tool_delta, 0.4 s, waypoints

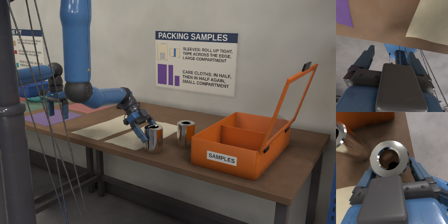R -69 493 1388, 58 71 -39, -55 0 -83, 94. L -542 467 1617, 0 100 0, 83 0 -55, 94. Base. Camera 560, 0 27 96, 100 0 0

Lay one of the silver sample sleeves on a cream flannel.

R500500516500500500500 L500500500 B500500500
